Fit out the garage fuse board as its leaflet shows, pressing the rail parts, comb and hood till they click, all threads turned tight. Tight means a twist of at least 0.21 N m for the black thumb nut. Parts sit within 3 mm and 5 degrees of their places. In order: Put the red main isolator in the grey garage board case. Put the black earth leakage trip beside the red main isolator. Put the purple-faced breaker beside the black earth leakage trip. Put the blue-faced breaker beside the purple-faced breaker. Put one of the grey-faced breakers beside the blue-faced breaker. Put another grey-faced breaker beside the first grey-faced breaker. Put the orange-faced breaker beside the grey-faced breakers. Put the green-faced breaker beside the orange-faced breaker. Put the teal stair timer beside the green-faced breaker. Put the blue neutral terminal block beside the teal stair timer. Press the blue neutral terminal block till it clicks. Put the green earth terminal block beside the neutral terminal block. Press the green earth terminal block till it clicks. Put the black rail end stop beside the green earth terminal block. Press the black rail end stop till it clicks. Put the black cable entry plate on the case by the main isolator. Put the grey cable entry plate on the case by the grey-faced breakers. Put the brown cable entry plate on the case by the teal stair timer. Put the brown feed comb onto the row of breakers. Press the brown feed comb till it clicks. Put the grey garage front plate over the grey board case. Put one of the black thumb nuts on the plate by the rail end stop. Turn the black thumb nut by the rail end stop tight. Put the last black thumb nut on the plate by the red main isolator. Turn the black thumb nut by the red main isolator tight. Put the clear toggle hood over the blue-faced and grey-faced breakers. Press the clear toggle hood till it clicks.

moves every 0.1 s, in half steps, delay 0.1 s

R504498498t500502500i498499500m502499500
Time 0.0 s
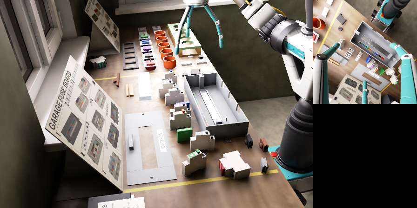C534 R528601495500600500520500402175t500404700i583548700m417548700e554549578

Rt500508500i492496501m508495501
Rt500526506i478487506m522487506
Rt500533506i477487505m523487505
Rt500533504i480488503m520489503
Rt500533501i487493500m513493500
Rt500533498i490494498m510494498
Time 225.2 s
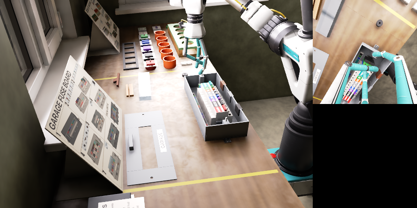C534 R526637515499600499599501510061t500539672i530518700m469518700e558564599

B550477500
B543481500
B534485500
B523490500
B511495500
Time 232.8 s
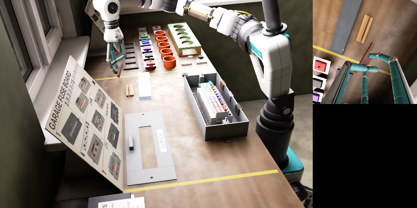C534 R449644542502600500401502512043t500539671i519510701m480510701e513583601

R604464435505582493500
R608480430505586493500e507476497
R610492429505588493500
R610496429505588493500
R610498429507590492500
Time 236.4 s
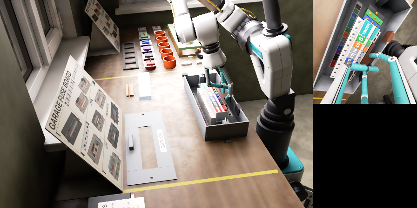C534 R553649477525597502596475510042t500539671i519509701m481510701e518550558

hold
Ri506504500m494504500
hold
Ri506504500m494504500
Ri506504499m494503499
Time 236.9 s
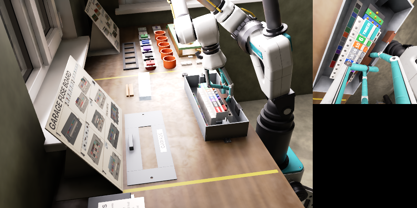C534 R553649477525597502596475510050t500539671i524513701m476513701e518550558

Rm496503499
hold
hold
Ri500501499
Rm500500499
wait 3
R499486498500500504500
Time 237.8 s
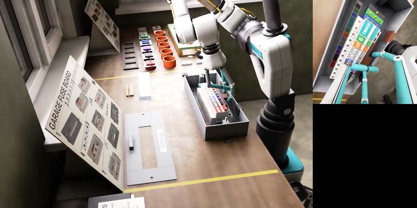C534 R553649477525597502596475510058t500539671i529517699m471516699e518550558

R495474498500500513500
R489470496498500528500
R485476496496498538500e531466500
R488488497497498535500e517480498
R488498499497498526500e503498496
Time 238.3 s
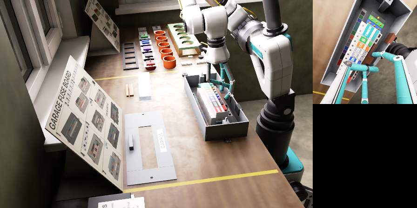C534 R550645476509600501599491511058t500539671i529517699m471516699e523544558

R493502499498500514500e497504499
R499504498e490512498
R501512497e485516496
R501520497e486516494
R504524498e488514493
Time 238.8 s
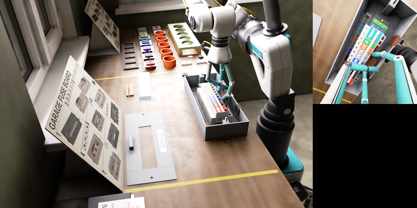C534 R547646476500600499599500511058t500539671i529517699m471516699e523544557

R502532499m499501502
R500536500501500502500m499501501
R500536500m499502502
R500538500
hold
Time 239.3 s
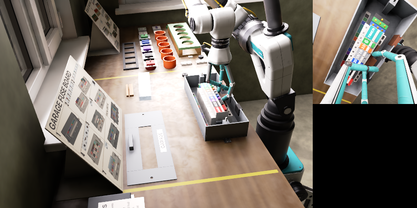C534 R548647476501600499599499511057t500539671i531515696m472514696e522546556

hold
R498524501
R500512500
R500500500
R502490499
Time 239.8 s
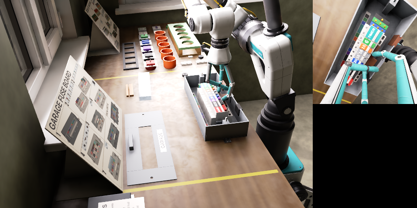C534 R548647476501600500599499511057t500539671i530515697m472515697e521546556

R502486499
R504484498
hold
hold
R502498499
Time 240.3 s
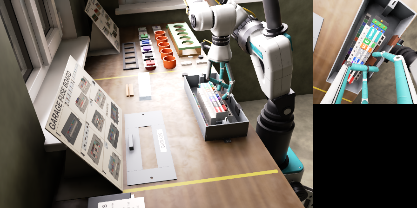C534 R548644476500600500599500511058t500539671i529517699m471517700e523545557

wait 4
R502500499
hold
hold
R502482499
R497466495e490510511
R471464481e476526505
R439476465e467536491
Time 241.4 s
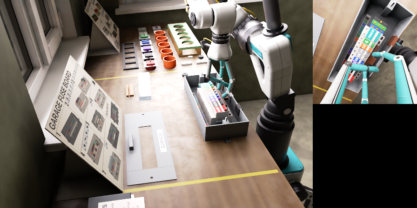C534 R547641476500600500599500511058t500539671i529517699m471517700e522546558

R410490450
R394494442
R388498438
R386500437
R385500436
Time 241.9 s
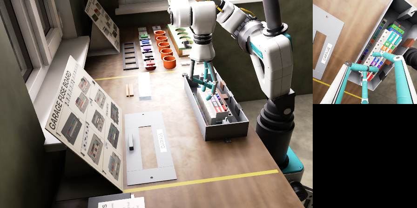C534 R528639466500600500599500511058t500539671i529517699m471517700e516552553

R385498436
R387498435
R387498437e486536434
R386498437e489538427
R386498437e493540421
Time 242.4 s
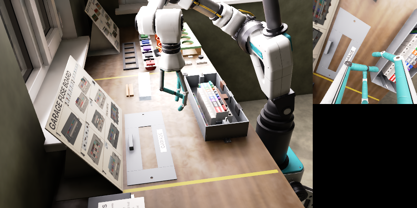C534 R502639451501600500599499511058t500539671i529517699m471517700e512560540

R386504437
R388512438
R396532441
R404550448
R431560462
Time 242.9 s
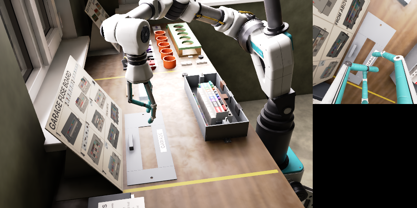C534 R476641438501600500599499511058t500539671i529517699m471517700e511572520

R457560476
R481552487
R492538493
R501522497
R502510499
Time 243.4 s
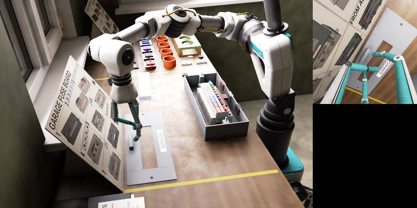C534 R466654432500600500599500511058t500539671i529517699m471517700e511584510

hold
hold
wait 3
R503498501
R504498503
hold
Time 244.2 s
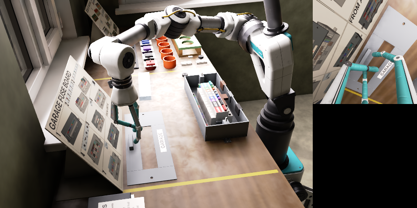C534 R466655432500600500599500511058t500539671i529517699m471517700e511584511

hold
hold
Rt500491507i502501500m498501500
hold
Rt500491507
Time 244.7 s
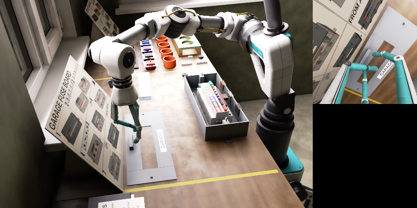C534 R466655432500600500599500511056t500534675i530517699m470517700e511584511

Rt500491507
Rt500491506
Rt500490506
Rt500490506
Rt500490506
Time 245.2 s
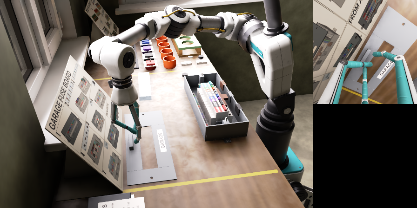C534 R466655432500600500599500511046t500517686i531518699m469518699e511584511

Rt500490505
Rt500489505
Rt500489505
Rt500489505
Rt500489504
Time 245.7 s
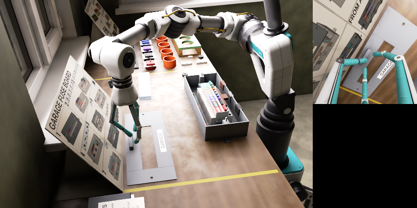C534 R466655432500600500599500511035t500501695i531518699m469518699e511584511

Rt500496503
Rt500491502
Rt500492501
hold
Rt500493501
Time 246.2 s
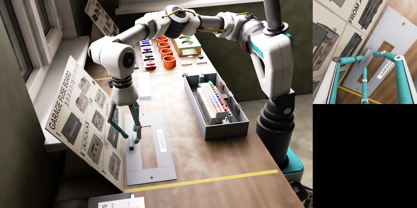C534 R466655432500600500599500511043t500487699i531518699m469518699e511584511

Rt500494501
hold
hold
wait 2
R504510500
R506524499
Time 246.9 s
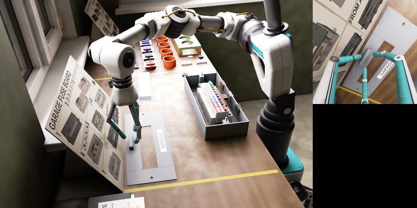C534 R466655432500600500599500511048t500480700i531518699m469518699e511584511

R506532499
R504528500
R503518501
hold
R503500501
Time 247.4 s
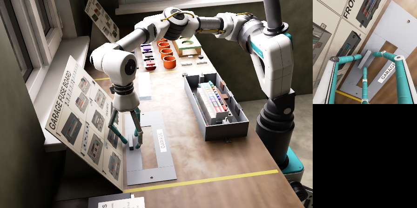C534 R466661432500600500599500511048t500480700i531518699m469518699e509586512

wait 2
Rt500508500i492495501m509495501
hold
Rt500509500i491495501m509495501
Rt500509500i490495500m510494500
Rt500508500i490494499m511494499
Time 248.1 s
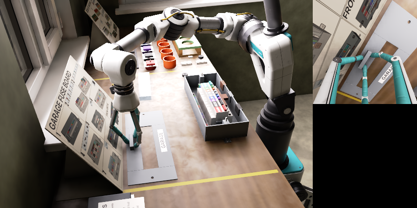C534 R466661432500600500599500511029t500488700i522513701m478513701e509586512

Rt500510499i489493499m511492498
Rt500513497i492492499m507492498
Rt500516494i495493499m503493499
Rt500515494i498493499m502493499
Ri499493499m501493499
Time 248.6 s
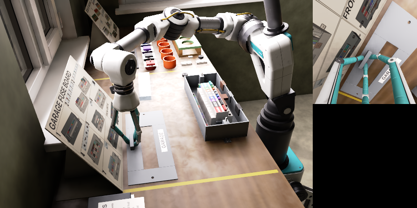C534 R466661432500600500599500511021t500491701i516513702m484513701e509586512

Ri500492499m500493499
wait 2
R502482499
R502464499
R502444499500500500500
R504438500
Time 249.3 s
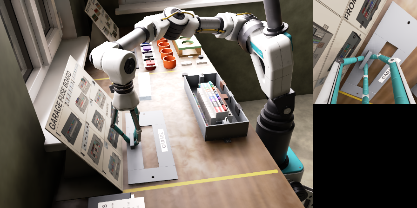C534 R466658432500600500599500511021t500492701i517513702m483514702e510585511

R504446500
R503460501
R503476501
R502486499
hold
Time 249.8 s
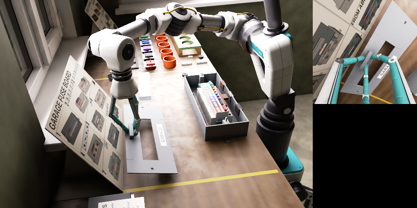C534 R466649432500600500599500511022t500493700i517514702m483515702e512581510

hold
hold
R505478502
R510458506501500497500
R527432518
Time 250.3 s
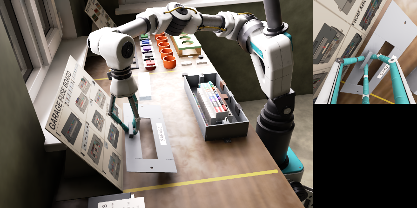C534 R466646432500600500599500511022t500493700i517514702m483515702e512581510

R549420532502500495500
R570428548501500493500
R587446560502500490500
R596470567501500488500e491448597
R601484571501500488500e491458597
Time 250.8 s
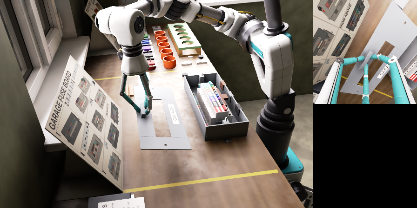C534 R482632443505600501599495511022t500493700i517514702m483515702e511567526

R602492573503500488500
R603494570503502488500
R604496570503502488500
R602498569503500488500
R602498569503500488500
